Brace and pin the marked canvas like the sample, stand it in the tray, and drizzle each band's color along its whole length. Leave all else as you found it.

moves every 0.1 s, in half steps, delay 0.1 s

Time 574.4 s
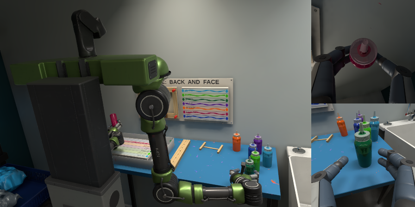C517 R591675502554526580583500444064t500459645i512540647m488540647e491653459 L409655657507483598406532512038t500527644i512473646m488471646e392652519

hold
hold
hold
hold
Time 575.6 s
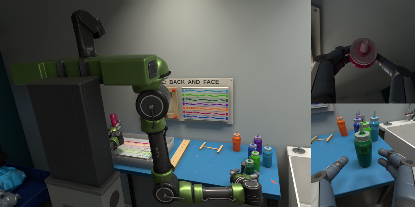C517 R591675502554526580583500444064t500459645i512540647m488540647e491653459 L409655657507483598406532512038t500527644i512473646m488471646e392652519

L503486499496498494500t500479494i500516495m500519495
L508474502492496485500t500483496i500513496m500516496
L517470512482490465500t500486497i500511497m500514497
L529480520472484445500t500488497i500509497m500512497
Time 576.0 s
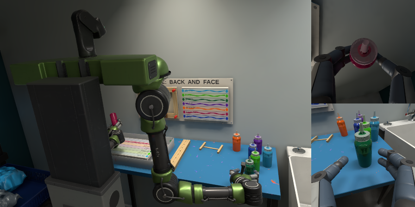C517 R591675501554526580583500444064t500459645i512540647m488540647e491653459 L410652657504486599408539509038t500528645i512474646m488472646e393651520

L540490526460480428500t500489498i500508498m500511498
L548496528456478421500t500490498i500507498m500510498
L548496528453478418500i500506499m500509498
L546498527454478416500t500490498
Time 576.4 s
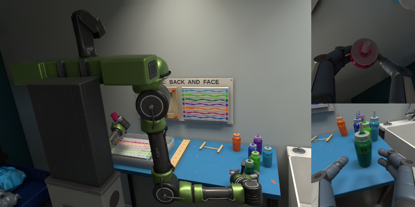C517 R591675502554526580583500444064t500459645i512540647m488540647e491653459 L417652662490511599434574485039t500529645i512474646m488472646e399648532

L543498529454478416500t500491498i500505499m500508498
L541500528456478416500
L539502529455478418500
L534506526456478416500
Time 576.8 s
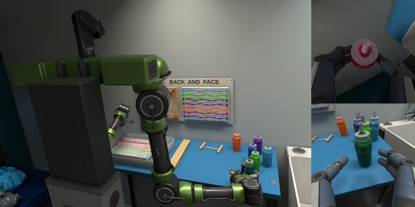C517 R591675502554526580583500444064t500459645i512540647m488540647e491653459 L424653667490541591478588458040t500529645i512473646m488471646e403641547

L530512524454478416500i500505499
L525518521454478416500
L521524519454478416500t500492498
L517530518456478416500
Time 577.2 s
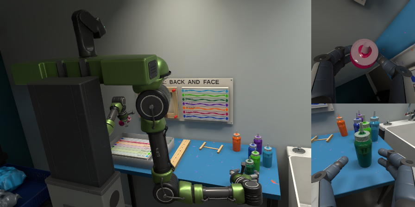C517 R591675502554526580583500444064t500459645i512540647m488540647e491653459 L430657671505565576526572436040t500529645i512473646m488471646e401633560

L512538516456478416500
L508544513456478416500
L507550511456478416500
L507554511458478421500
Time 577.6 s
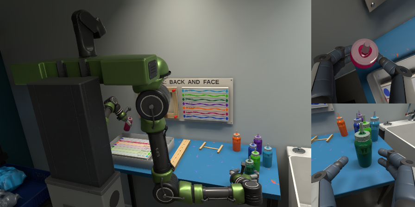C517 R591675502554526580583500445064t500459645i512540647m488540647e491653459 L433664673531575559561533427040t500530645i512473646m488471646e394628567

L504558508467482439500
L501558504479486460500
L500554500490492478500
L501548498
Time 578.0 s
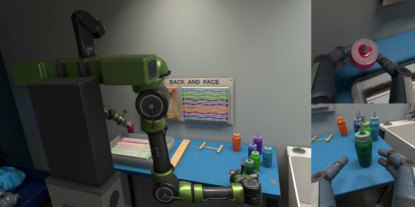C517 R591675502554526580583500444064t500459645i512540647m488540647e491653459 L434674674547572551572502431040t500530645i512473646m488471646e390624572

L499530497
L499514497
hold
hold
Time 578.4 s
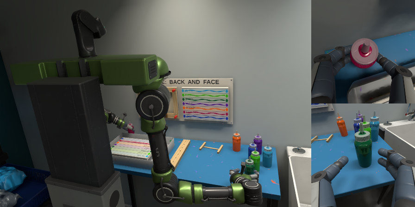C517 R591675501554526580583500444064t500459645i512540647m488540647e491653459 L434677674548571551572501431040t500530645i512473646m488471646e390623572

R508504509 Lt500496499i500502499m500504499
R516508522 Lt500501500i500501500m500501500
R529514539 Lt500502500i500499500m500499500
R537518550 L497500495t500503500i500497500m500497500
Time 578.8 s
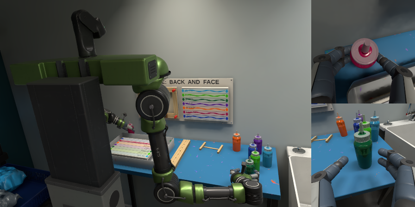C517 R593676505554526580583500444064t500459645i512540647m488540647e493653459 L434677674548571551572501431042t500531645i512472646m488471646e390623572

R535518547 L491490489t500503500i500496500m500496500
R529514539t500504500i500496500m500496500 L480470479t500508500i500490500m500492500
R518508523t500512500i500488500m500488500 L464438463503500503500t500509500i500487500m500490500
Rt500512500m500488500 L450406452509500505500i500490500m500492500
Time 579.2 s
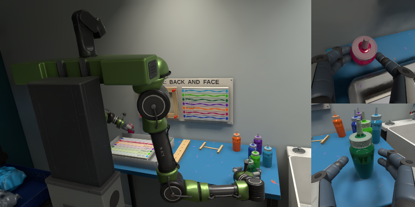C517 R599679512554526580583500445057t500462645i512536647m488536647e498652459 L431674672548571551572501431057t500538645i512464646m488464646e389627569

Rt500512500i500488500m500488500 L453376464521498513500i500495500
Rt500502500i500498500m500499500 L461356483531496521500
Rt500504499i500498499m500498499 L472346503539494527500
Rt500507498i500495498m500496498 L475342511543494529500
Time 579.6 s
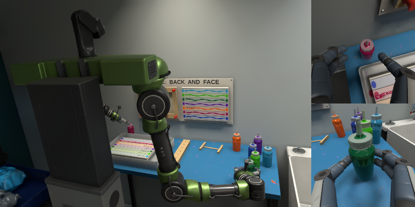C517 R599679512554526580583500444044t500469646i512530647m488530647e499652459 L424652668539567563573519434065t500541645i512459646m488460646e388633561

Rt500508498i500494498m500494498 L475342513545492529500
R498494499t500509498i500492499m500492499 L475340511545492529500
R498480499m500493499 L475342511545492529500
R496460505501500498500 L475342511545494529500
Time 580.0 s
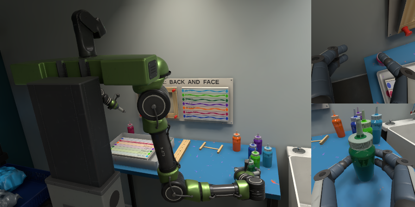C517 R599679512554526580583500444042t500470645i512529647m488529646e498652459 L420625671526554580569547446065t500541645i512459646m488459646e389632563

R484444537496498486500 L473344512545492529500
R469436576492494472500 L473344512545492529500
R454446616486490458500 L473346512545492529500
R448456636483488448500 L472344514545492529500
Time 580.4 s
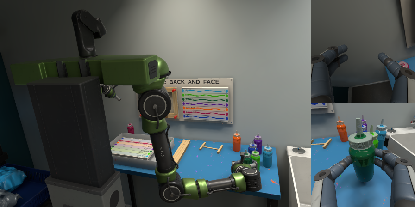C517 R596669523555523580584487447042t500470645i512529647m488529646e494653460 L415598673514535593561571464065t500541645i512459646m488459646e392628568

R442468647482488446500 L472344514545492531500
R441472651482488444500 L473344512545492531500
R433474649480488443500 L475344513545492529500
R425474642481486441500 L475344513545494529500
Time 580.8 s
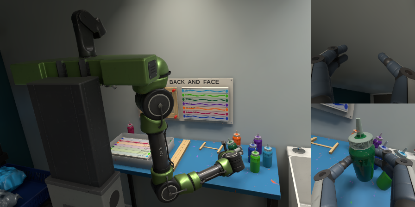C517 R586665548555515582578456455042t500470645i512529647m488529646e490653460 L411572676506512599548587487065t500541645i512459646m488459646e394621574

R406476629479486441500 L473344512545494529500
R388480613479486441500 L471344512545492529500
R367488594479486441500 L471344512545492529500
R354490575481486441500 L472344514547492530500
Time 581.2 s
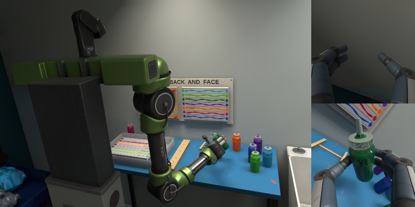C517 R569661569553507585561427468042t500470645i512529647m488529646e486653458 L406545679502487599532594512065t500541645i512459646m488459646e395612581

R348492562480486443500 L472346514547492530500
R345492557480486443500 L472346514545492529500
R346494555480486445500 L473350512543492529500
R346494555482486446500 L475356511541494528500
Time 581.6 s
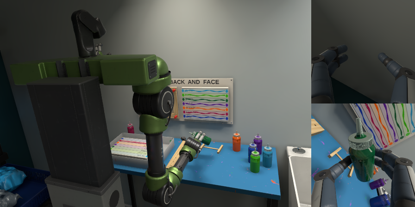C517 R543660579547500588535408482042t500470645i512529647m488529646e483652450 L401519682503462592515592537065t500541645i512459646m488459646e394602587

R346492555482488444500 L480386508534494524500
R346492555482488444500 L486418506524496516500
R346492555480488443500 L491456501514498509500
R346492555480486445500 L496478499
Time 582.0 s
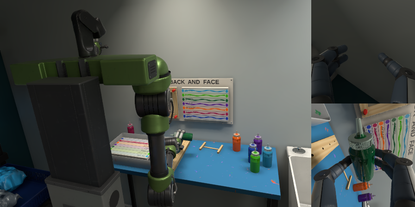C517 R517659589540496591505400493042t500470645i512529647m488529646e487653451 L399503684506448585504585552065t500541645i512459646m488459646e392595591

R346492555480486443500
R346492555482486444500
R347492556482488444500
R347492556480488445500
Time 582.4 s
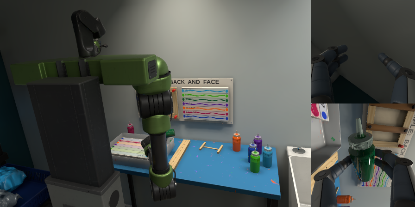C517 R491659599532495595473404504042t500470645i512529647m488529646e487653463 L399502684506447585503585553065t500541645i512459646m488459646e392594591

R347492556480488445500
R346492555480488445500
R346492553480488445500
R346490553482488446500
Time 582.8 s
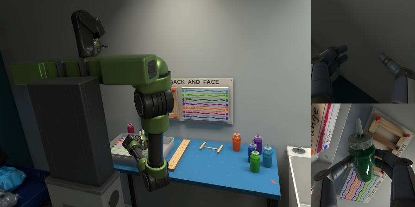C517 R464658609524497597443419512042t500470645i512529647m488529646e478650479 L398502684506447585504585553065t500541645i512459646m488459646e392594591

R348490554482488446500
R347490556480486445500
R347490556480486445500
R348492554479488447500
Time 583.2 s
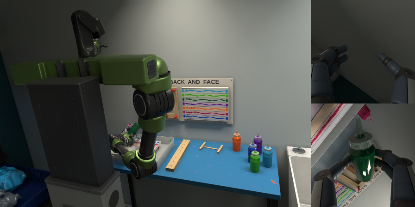C517 R438657619517501599419442515042t500470645i512529647m488529646e463643495 L398502684506447585504585553065t500541645i512459646m488459646e392594591

R358492551482488450500
R368492546483490455500
R396502536487492462500
R432516522489494475500
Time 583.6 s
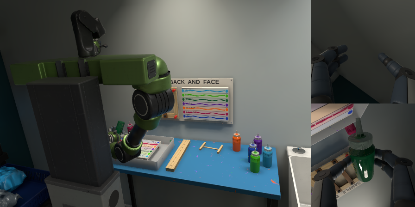C517 R415656627512507599406468514042t500470645i512529647m488529646e446626510 L398502684506447585504585553065t500541645i512459646m488459646e392594591

R468524509494496486500
R489518501
hold
hold
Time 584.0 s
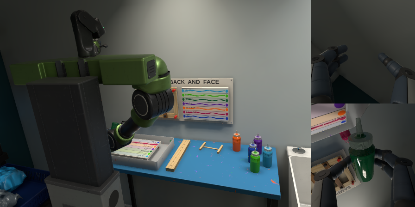C517 R411660629511508599404475513042t500470645i512529647m488529646e440618515 L399502684506447585504585553065t500541645i512459646m488459646e393594591

hold
hold
hold
hold
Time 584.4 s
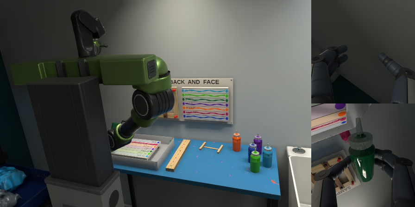C517 R410660629511509599404474513042t500470645i512529647m488529646e440618515 L398502684506447585504585553065t500541645i512459646m488459646e393594591

R504494495 L504496493
R504494493
hold
R504496493
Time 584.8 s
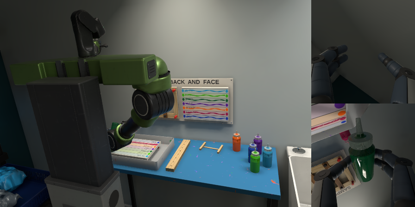C517 R411659629511509599404474513042t500470645i512529647m488529646e440619514 L399502683506447585504585553065t500541645i512459646m488459646e393594591

hold
hold
hold
R514496488t500511497i500491497m500492498
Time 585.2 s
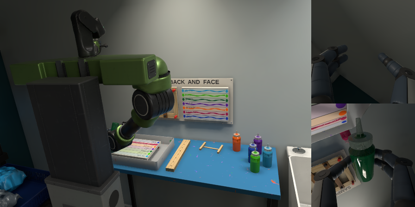C517 R411659629511509599404474513042t500470645i512529647m488529646e441619514 L399502683506447585504585553065t500541645i512459646m488459646e393594591

R532494479t500519494i500484495m500485496
R564494466t500525491i500479493m500480494
R588494455t500525491
R605496448
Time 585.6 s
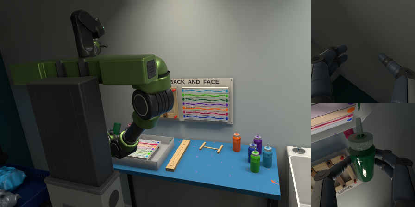C517 R419659625511509599404474513040t500472644i512528646m488528646e449631506 L399502684506447585504585553065t500541645i512459646m488459646e393594591

R610496445
R611494448
R611496448
R606496450
